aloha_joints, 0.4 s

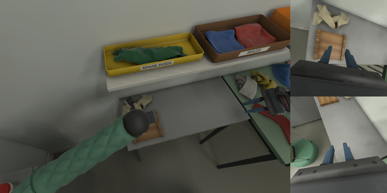R joints 78 83 -75 128 111 -54 -45, 608 -316 149, 23 64 -73, 97 -17 16, 29. L joints 74 56 -66 131 70 -84 72, 666 172 149, 42 -21 -88, -4 -98 22, 42. Torso joints 504. Base. Camera 417 211 748, 52 -9 -85, -21 -98 -3
[1.290, 0.972, -1.150, 2.279, 1.221, -1.463, 1.261, 0.38, 1.355, 1.445, -1.314, 2.232, 1.938, -0.947, -0.788, 0.26, 0.504, 0.000, 0.000, 0.000]

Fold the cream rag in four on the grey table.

[1.205, 1.111, -1.140, 2.211, 1.201, -1.229, 1.070, 0.28, 1.355, 1.445, -1.314, 2.231, 1.940, -0.947, -0.790, 0.26, 0.504, 0.000, 0.000, 0.000]
